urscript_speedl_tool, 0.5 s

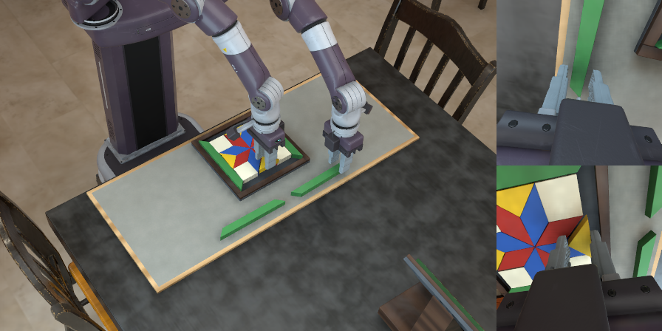R 84 1434 1162, 4 100 -5, 58 -6 -81, 30. L 272 1446 1163, 2 100 -6, -59 6 80, 31. Base. Camera 1488, 2 78 62, 100 -3 0

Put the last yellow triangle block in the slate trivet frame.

speedl(in_tool([0.000, -0.008, 0.010, 0.00, 0.00, 0.00]), a=5) # right
rq_move(190) # right
speedl(in_tool([0.000, 0.000, 0.018, 0.00, 0.00, 0.00]), a=5) # left
rq_move(172) # left
set_base([0.000, 0.000, 0.000])
